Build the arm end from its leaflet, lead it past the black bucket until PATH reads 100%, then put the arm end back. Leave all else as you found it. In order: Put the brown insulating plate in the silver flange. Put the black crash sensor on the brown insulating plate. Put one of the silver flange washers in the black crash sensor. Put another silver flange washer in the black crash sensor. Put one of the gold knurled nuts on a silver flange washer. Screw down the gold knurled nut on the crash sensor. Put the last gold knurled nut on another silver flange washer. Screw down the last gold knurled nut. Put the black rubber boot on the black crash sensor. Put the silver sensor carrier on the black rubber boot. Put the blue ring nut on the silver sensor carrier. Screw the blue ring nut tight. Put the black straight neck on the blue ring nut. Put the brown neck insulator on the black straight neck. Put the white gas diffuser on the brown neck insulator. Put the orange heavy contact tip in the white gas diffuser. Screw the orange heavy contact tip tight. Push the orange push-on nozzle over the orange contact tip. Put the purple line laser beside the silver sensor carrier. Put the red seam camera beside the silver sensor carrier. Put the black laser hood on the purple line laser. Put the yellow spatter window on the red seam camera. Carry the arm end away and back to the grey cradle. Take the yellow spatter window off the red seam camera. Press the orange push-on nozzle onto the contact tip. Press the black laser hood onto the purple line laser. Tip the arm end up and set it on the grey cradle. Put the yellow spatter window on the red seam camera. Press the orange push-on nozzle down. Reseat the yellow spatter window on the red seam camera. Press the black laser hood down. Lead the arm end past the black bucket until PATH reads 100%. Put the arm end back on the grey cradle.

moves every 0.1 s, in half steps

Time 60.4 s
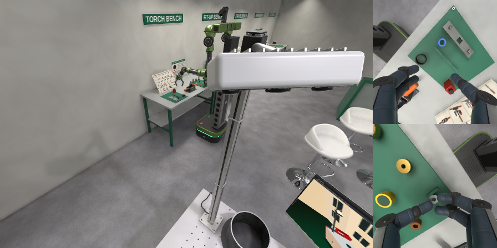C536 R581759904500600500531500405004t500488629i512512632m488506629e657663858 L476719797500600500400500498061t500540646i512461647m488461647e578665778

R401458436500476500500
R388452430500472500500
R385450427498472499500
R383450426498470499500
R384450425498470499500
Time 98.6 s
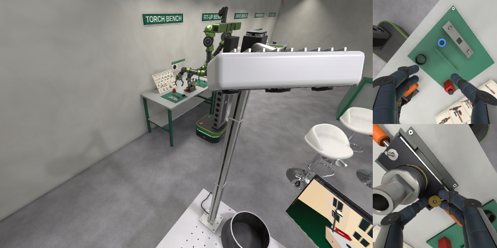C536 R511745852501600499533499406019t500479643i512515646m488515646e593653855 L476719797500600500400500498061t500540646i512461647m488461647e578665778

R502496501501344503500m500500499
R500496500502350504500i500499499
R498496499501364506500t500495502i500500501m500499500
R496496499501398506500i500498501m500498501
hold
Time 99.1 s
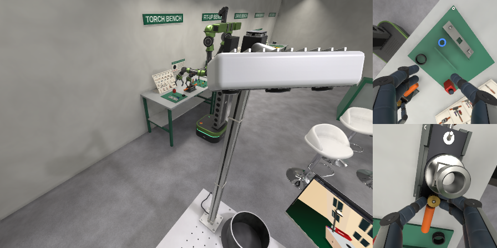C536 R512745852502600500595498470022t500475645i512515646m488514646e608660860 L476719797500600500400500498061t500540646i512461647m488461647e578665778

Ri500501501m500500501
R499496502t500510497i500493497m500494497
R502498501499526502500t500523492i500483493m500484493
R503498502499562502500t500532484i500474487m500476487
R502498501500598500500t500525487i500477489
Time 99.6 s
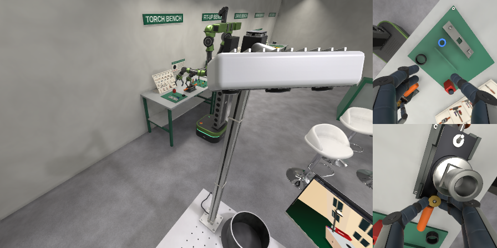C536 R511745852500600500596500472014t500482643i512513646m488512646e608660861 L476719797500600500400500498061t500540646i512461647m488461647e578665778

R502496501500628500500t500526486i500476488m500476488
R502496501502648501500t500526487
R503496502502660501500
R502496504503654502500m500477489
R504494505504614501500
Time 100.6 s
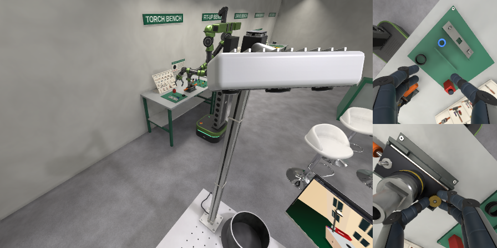C536 R511745852500600500507500400013t500483643i512513646m488512646e588650853 L476719797500600500400500498061t500540646i512461647m488461647e578665778

R503496502t500518492i500483492m500482492
Rt500505498i500495498m500495498
Rt500499500i500501500m500501500
Rt500498500i500502500m500502500
Rt500498500
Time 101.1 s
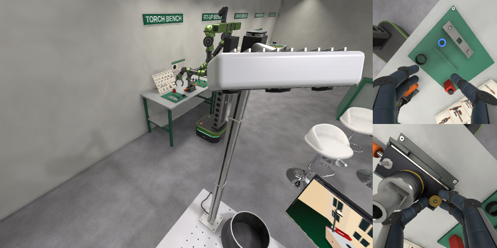C536 R511745852500600500507500400018t500481643i512516646m488515646e587649853 L476719797500600500400500498061t500540646i512461647m488461647e578665778

R504498501
R503498499500488500500
R503500499500446500500t500502500m500499499
R501500498500398500500t500504500i500499499
R503500499500360500500m500499499
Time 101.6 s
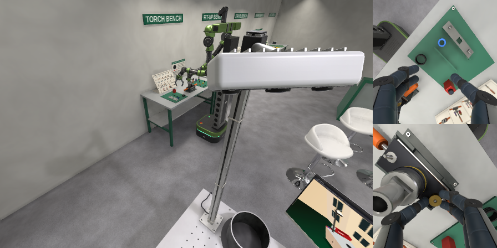C536 R511745852500600500527500404018t500481643i512516646m488516646e592652854 L476719797500600500400500498061t500540646i512461647m488461647e578665778

R503498499500344500500
R503496499501348503500
R501496498501360503500t500504499
R500498500501386506500t500506498i500494498m500494498
R500498500499424504500t500518493i500485495m500485495
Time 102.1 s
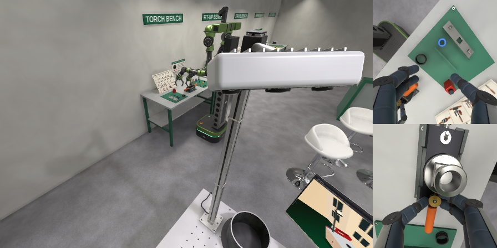C536 R511745852502600500594499465018t500481643i512516645m488515646e607660860 L476719797500600500400500498061t500540646i512461647m488461647e578665778

R500498500499460504500t500528486i500477490m500477490
Rm500478490
R500498500499512502500t500527486i500478490m500477489
R502498501499548502500
R502498501500584500500
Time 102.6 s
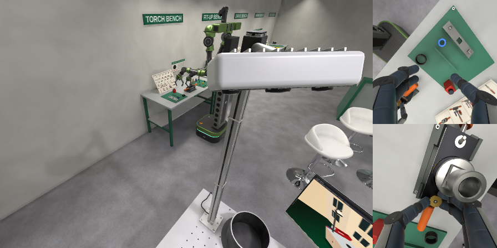C536 R511745852500600500597500475013t500484643i512514645m488514645e608660861 L476719797500600500400500498061t500540646i512461647m488461647e578665778

R503498499500616500500
R502498501502640501500
R504498501502656501500
R504498501503664502500t500524488i500480491m500480491
R503496502503634502500t500511496i500491497m500491497
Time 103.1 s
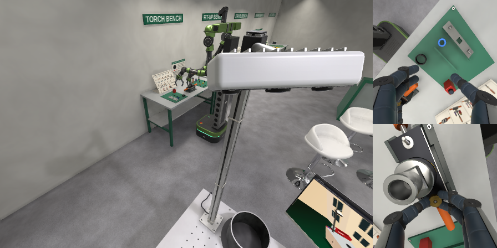C536 R511745852500600498544498410013t500483643i512514645m488513645e596655856 L476719797500600500400500498061t500540646i512461647m488461647e578665778

R503496502504586501500t500499500i500501500m500501500
R502496501503510499500t500498500i500502500m500502500
R502498501501436498500t500498500i500502500m500502500
R503498499500380500500
R503498499500350500500
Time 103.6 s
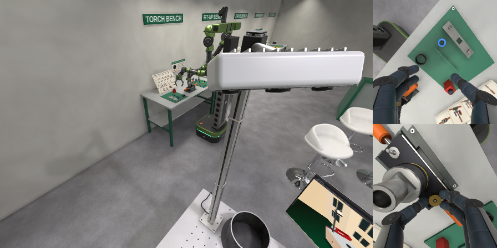C536 R511745852501600499537499407019t500480643i512517646m488516646e594654855 L476719797500600500400500498061t500540646i512461647m488461647e578665778

R504498501501346503500
R502496501502354504500
R499496502501370506500t500496502i500498501m500498501
R497496501501408506500i500497501m500497501
R497496501501446506500
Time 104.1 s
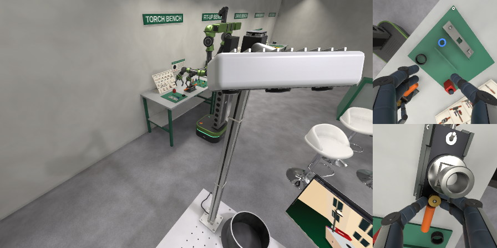C536 R511745852501600500596499472021t500477645i512516646m488515646e608660861 L476719797500600500400500498061t500540646i512461647m488461647e578665778

Ri500496500m500496500
R502498501499498502500t500506498i500495498m500495498
R502500501500534500500t500519493i500485494m500486494
R502500501498570499500t500529486i500477489m500478489
R502498501500604500500t500528485i500476488m500476488
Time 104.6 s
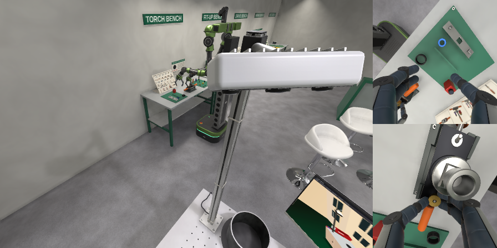C536 R511745852501600500595500469014t500482643i512513646m488512646e608660860 L476719797500600500400500498061t500540646i512461647m488461647e578665778

R502498501499632502500t500528486m500476488
R503496502502650501500t500527486
R503496502503662502500i500477489
R505496503504648501500t500517493i500486494m500485494
R505496503504606501500t500503499i500497499m500497499
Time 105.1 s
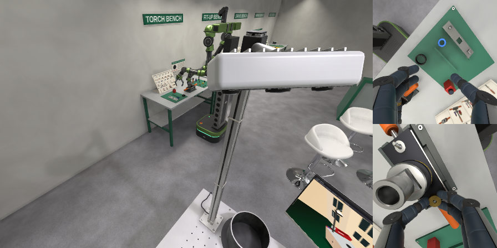C536 R511745852500600499533499406013t500482643i512513646m488512646e594653855 L476719797500600500400500498061t500540646i512461647m488461647e578665778

R503496502503542499500t500499500i500501500m500501500
R503498502503464499500t500498500i500502500m500502500
R502498501500400500500t500498500i500502500
R502498501500358500500
R502496501502344501500t500499500m500501500
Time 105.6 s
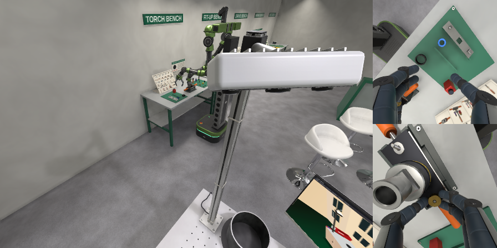C536 R511745852501600499548499412020t500479643i512516646m488515646e597655856 L476719797500600500400500498061t500540646i512461647m488461647e578665778

R502496501502350504500m500501499
R500496500502360504500t500498501m500500501
R497496501501392506500t500498502i500496501m500496501
R497496501499432504500t500497502m500496501
Ri500496500
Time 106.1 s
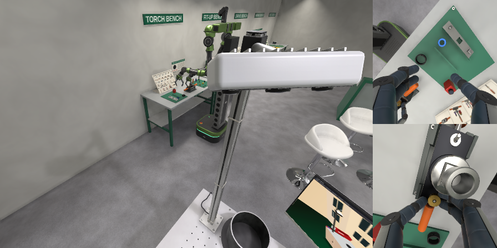C536 R511745852501600500597499477021t500476645i512515647m488514647e608660861 L476719797500600500400500498061t500540646i512461647m488461647e578665778

Rt500507498i500495497m500494497
R502498501499520502500t500520492i500485492m500484492
R502498501500556500500t500530485i500477488m500476487
R501498503500592500500t500527485i500477488m500476487
R501496503500622500500t500527486i500477489m500475487
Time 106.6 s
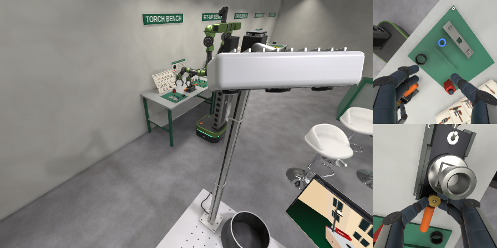C536 R511745852501600499592499462013t500482643i512513645m488511646e607660860 L476719797500600500400500498061t500540646i512461647m488461647e578665778

R503496502502644501500
R503496502503658502500t500526487
R505496503503660502500
R505494503504624501500
R505494503504578501500
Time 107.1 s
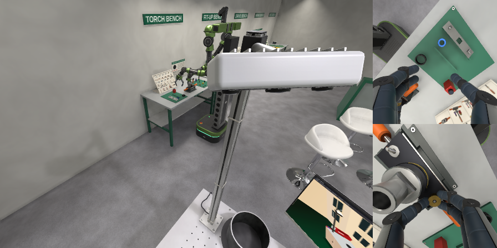C536 R511745852500600499523499403013t500482643i512512645m488511646e591652854 L476719797500600500400500498061t500540646i512461647m488461647e578665778

hold
hold
hold
hold
Rt500521490i500481491m500480490
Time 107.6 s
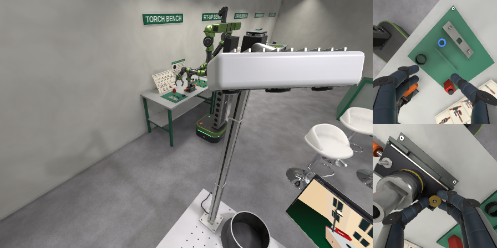C536 R511745852500600500508500400013t500482643i512513646m488511646e587649853 L476719797500600500400500498061t500540646i512461647m488461647e578665778

Rt500508497i500492497m500492497
Rt500499500i500501500m500501500
Rt500498500i500502500m500502500
Rt500498500i500503500m500501500
Rm500500499
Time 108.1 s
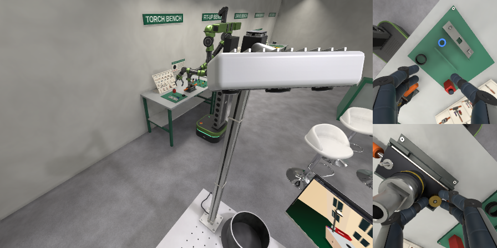C536 R511745852500600500507500400020t500479643i512516646m488516647e588649853 L476719797500600500400500498061t500540646i512461647m488461647e578665778

R502498501500494500500t500499500
R500500500500456500500m500498499
R500500500500408500500t500502500m500497499
R501498498499366502500t500504500m500497499
R503498499499346502500
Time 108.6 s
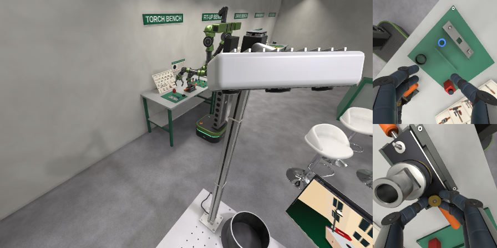C536 R511745852501600499550499413018t500480643i512517646m488515646e595654855 L476719797500600500400500498061t500540646i512461647m488461647e578665778

R503496499501346503500m500499500
R500496500501356503500t500504499
R500496500501376506500t500496502i500496501m500501501
R497496501501416506500
hold
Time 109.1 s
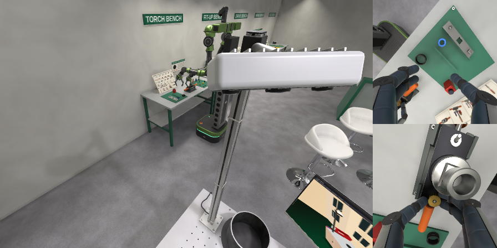C536 R511745852501600500597499477021t500477645i512516647m488516647e608660861 L476719797500600500400500498061t500540646i512461647m488461647e578665778

Rt500508498i500495498m500494498
R500498500499506502500t500521491i500484492m500484493
R502498501499542502500t500531484i500476487m500475488
R502498501500576500500i500476488m500476488
R503496502500610500500t500525487i500478489m500478490
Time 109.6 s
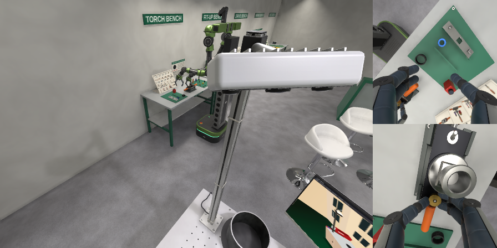C536 R511745852501600500592499461013t500482643i512514646m488511645e608660860 L476719797500600500400500498061t500540646i512461647m488461647e578665778

R503496502500636500500t500527486i500476488
R505496503501654503500
R503496502502664501500i500479490m500478489
R504496501503642502500t500514494i500490496m500487495
R500494500504598501500t500499500i500502501m500497500
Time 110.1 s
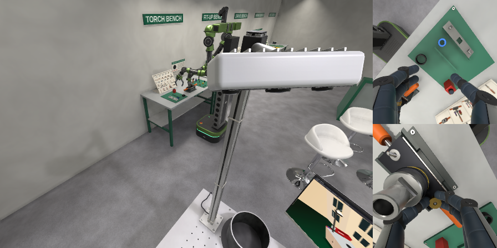C536 R512745852500600499522499402012t500483643i512508644m488516647e593653855 L476719797500600500400500498061t500540646i512461647m488461647e578665778

R498496499504526501500t500498500i500506501m500498499
R496496499503450499500t500497500i500508501m500498498
R494496498500390500500t500497500m500498498
R498496499500354500500
R502498501500344500500i500501500
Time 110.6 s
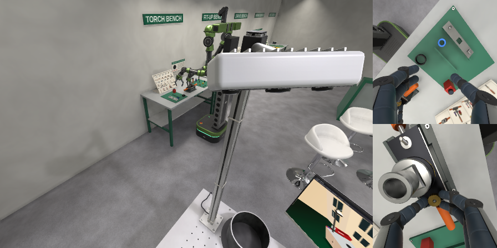C536 R511745852501600499560499420020t500478644i512516645m488515645e597655856 L476719797500600500400500498061t500540646i512461647m488461647e578665778

R504496501501352503500
R502496501502364504500t500498502i500500501m500500501
R499496502501400506500t500503502i500498501m500498501
R499496502501440506500t500497502
R499498502i500496500m500496500
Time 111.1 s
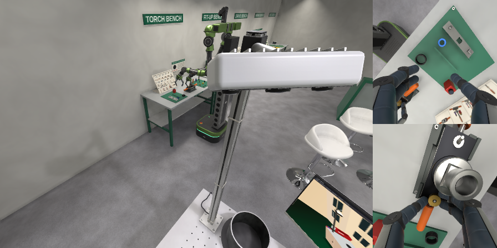C536 R511745852500600501598500479021t500477646i512516647m488515647e608660861 L476719797500600500400500498061t500540646i512461647m488461647e578665778

R500498500499492502500t500503499i500498499m500498499
R502500501499526502500t500518493i500488495m500488495
R502498501500562500500t500530486i500479490m500480490
R502498501500598500500t500530484i500476488m500476488
R503498502500628500500m500476488
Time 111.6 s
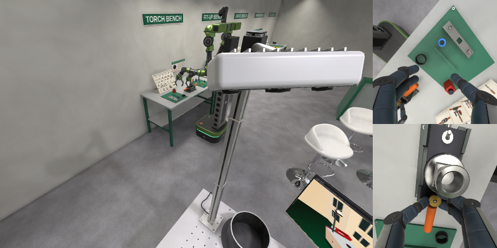C536 R511745852501600500588499453013t500482643i512512645m488513645e607660860 L476719797500600500400500498061t500540646i512461647m488461647e578665778

R504498501501648503500
R503496499502662504500i500481491
R501494498503656502500i500484492m500474487
R497492498503616502500t500527486i500489495m500472486
R494492498504570501500i500493497m500470485
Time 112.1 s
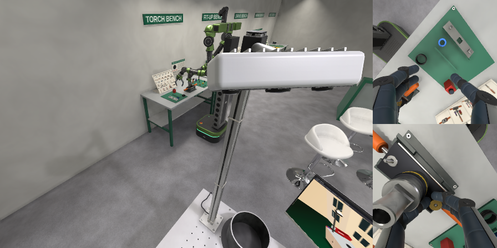C536 R513746852500600499516499401007t500485642i512500640m488518646e592652854 L476719797500600500400500498061t500540646i512461647m488461647e578665778

Ri500496499m500467484
Ri500502502m500466483
hold
hold
Rt500518492m500474489
Rt500505498i500501500m500492498
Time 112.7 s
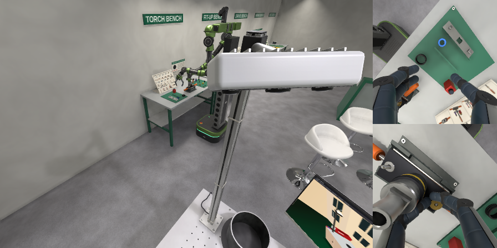C536 R512745852501600500509500400007t500485643i512499641m488518647e588649853 L476719797500600500400500498061t500540646i512461647m488461647e578665778

Rt500499500m500501500
Rt500498500i500503500m500502500
Rt500497500i500504501m500503500
Ri500505501m500503500
Rt500497499i500506501m500503500
Rt500497500m500503500
Ri500507502
Rt500497500i500507502
R494494498498490503500t500496500i500508503m500500501
R492494497498448503500i500509503m500499500
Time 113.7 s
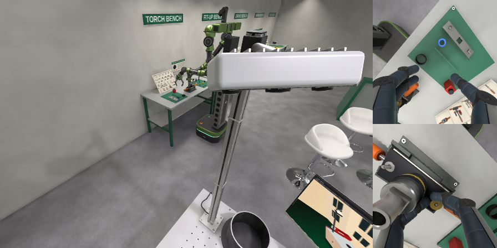C536 R512745853501600501509501400013t500482642i512500639m488523647e588649853 L476719797500600500400500498061t500540646i512461647m488461647e578665778

R493494495498402503500t500496501i500509504
R492494494499362502500t500498501i500509504
R493494495499346502500t500503500
R492494497501348503500t500505500m500493499
R492494497502356504500t500496502i500514506m500496498
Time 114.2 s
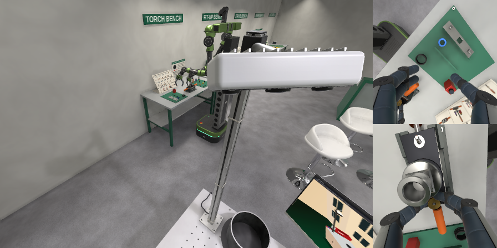C536 R512745852502600499576498435019t500479643i512507642m488524647e603658858 L476719797500600500400500498061t500540646i512461647m488461647e578665778

R493496495501382506500t500503500i500503503m500493498
R495496497501422506500t500514495i500490497m500486495
Rt500527488i500477490m500479492
R500496500i500477489
R503496499499512502500t500519492i500477490m500489496
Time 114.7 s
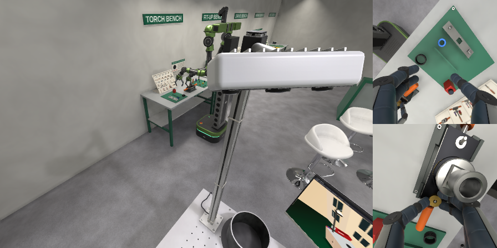C536 R511745852500600500598500482014t500483643i512513646m488514644e609660861 L476719797500600500400500498061t500540646i512461647m488461647e578665778

R503496499499550502500t500521490i500475489m500487495
R503498499500584500500t500517494i500479492m500490497
R503498499500616500500t500519492i500478491m500488496
R503498499502640501500t500523489i500476489m500485494
R501498498501658503500t500526486i500477488m500481492
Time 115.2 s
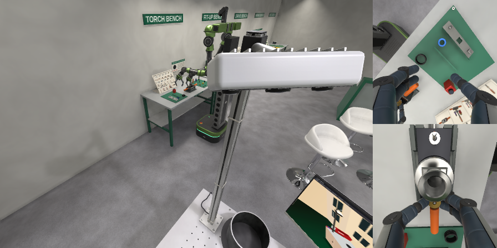C536 R512745852502600499577498436012t500482643i512507645m488515644e604658858 L476719797500600500400500498061t500540646i512461647m488461647e578665778

R498496499503664502500t500527486i500481490
R497494498505634503500t500528486i500485492m500478490
R495492497506586502500i500498501m500474488
R499494497504544501500i500506506m500471486
Rt500525487i500507506m500470485
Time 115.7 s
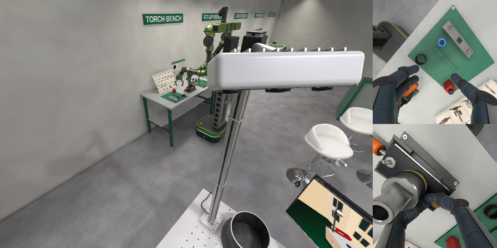C536 R511745853500600500511500401001t500486642i512491638m488517646e589650853 L476719797500600500400500498061t500540646i512461647m488461647e578665778

hold
Rt500526486i500508506m500469484
Rt500523488i500508505m500471486
Rt500511495i500503502m500486495
Rt500499500i500501500m500500501
Rt500498500i500502500m500502500
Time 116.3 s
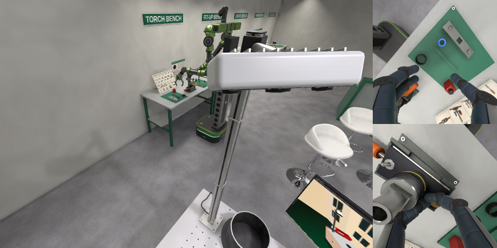C536 R511745853500600500508500400003t500484643i512490638m488518646e588649853 L476719797500600500400500498061t500540646i512461647m488461647e578665778

Rt500498500i500504501m500503500
Rt500497499i500506501m500504499
Rt500499500i500507502
Rt500501500i500508503m500501500
R502496497500498500500t500503500i500509504m500498500
R501496496500466500500t500502500i500510504
R501498496500418500500i500510505
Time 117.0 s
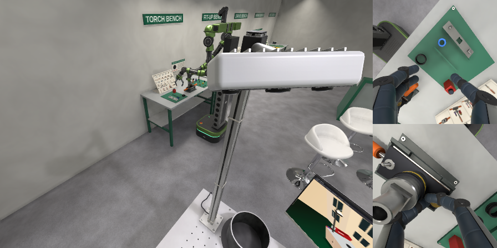C536 R511745853500600500510500401006t500483643i512491636m488521646e588650853 L476719797500600500400500498061t500540646i512461647m488461647e578665778

R499498494500374500500i500511505
R499496494499348502500i500511506
R496496495499344502500i500512506
R495498494501354503500t500503499i500512506
R495498494501370506500t500496502i500522511m500498501
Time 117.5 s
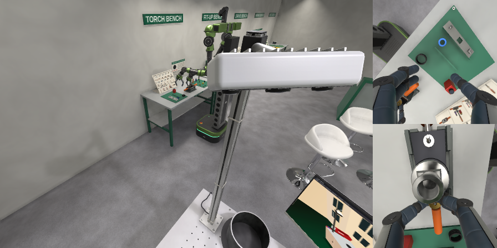C536 R512745853502600500583498444010t500481643i512496637m488520646e605659859 L476719798500600500400500498061t500540646i512461647m488461647e578665778

R494498491501408506500i500517509m500494501
R497500491499446504500t500508498i500506505m500493498
Rt500522490i500494499m500484493
R500506490499498502500t500530484i500486495m500477489
R500506490499532502500t500526486i500486494
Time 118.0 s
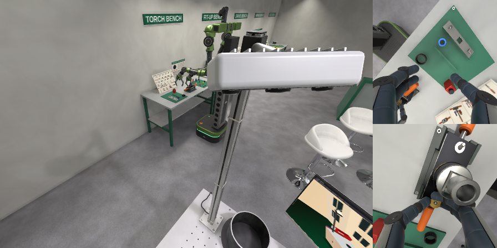C536 R511744853500600501598500481008t500485642i512502641m488518646e609661861 L476719798500600500400500498061t500540646i512461647m488461647e578665778

R500506490497568501500t500525487i500485494m500477490
R502510490497602501500t500520490i500485493m500476489
R501510491497632501500
R503510492499652502500
R501510491499664502500
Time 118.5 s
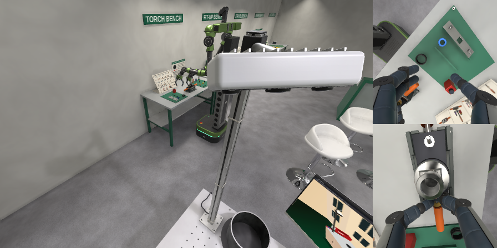C536 R511744853500600500569500427000t500491639i512496641m488519646e602658858 L476719798500600500400500498061t500540646i512461647m488461647e578665778

R501510491500650500500
R503508492501606498500
R503508492501560498500
Rt500518492
Ri500492495
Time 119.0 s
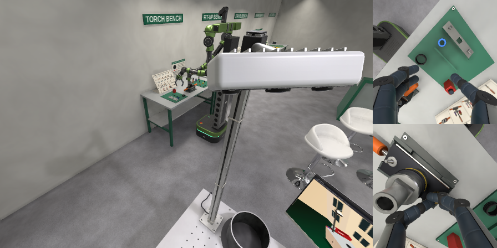C536 R511743853499600501509501400000t500491639i512494640m488515645e588650853 L476719797500600500400500498061t500540646i512461647m488461647e578665778

hold
hold
Rt500518492i500493496m500480492
Rt500508498i500504501m500489496
Rt500494504i500520505m500501500
Rt500486506i500522506m500507502
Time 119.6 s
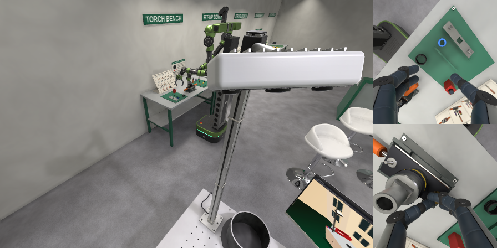C536 R511743853499600501508501400000t500491640i512496640m488515645e588650853 L476719797500600500400500498061t500540646i512461647m488461647e578665778

Rt500484506i500523506m500508502
Rt500482506i500525507m500508502
Rt500481507i500526507m500503501
Rt500481506i500526507
R508514503500482500500t500497501i500528508m500499500
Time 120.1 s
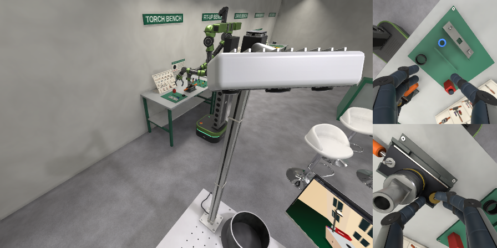C536 R511743852500600500508500400027t500471647i512509640m488523647e587649853 L476719797500600500400500498061t500540646i512461647m488461647e578665778

R507514500500438500500t500505499i500530509
R507514497500392500500t500507498i500532509
R508514496500356500500i500534509
R509516497502344501500i500535509
R512516501502350501500i500536509
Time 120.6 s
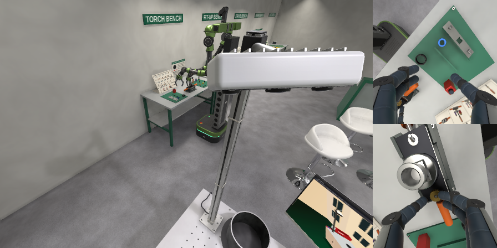C536 R510742851501600499565499424025t500476646i512516642m488522647e600657857 L476719797500600500400500498061t500540646i512461647m488461647e578665778

R515518503503362502500t500501500i500533508m500498500
R515520506503392502500t500509500i500504506m500494500
R518522510502432504500t500511500i500494503
Rt500505500i500480497m500494500
Rt500499499i500488496m500494499
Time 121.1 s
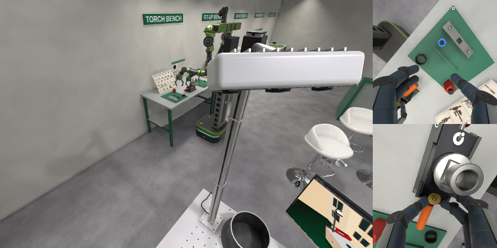C536 R511745851501600500598499480027t500481647i512534651m488517647e609660861 L476719797500600500400500498061t500540646i512461647m488461647e578665778

R501500506502518501500t500507497i500481494m500496498
R501500506502554501500t500519492i500473491m500490495
R501498506502588501500t500530486i500464488m500483492
R503498507502620501500t500535480i500459484m500479489
R506498509502644501500i500461485m500485493
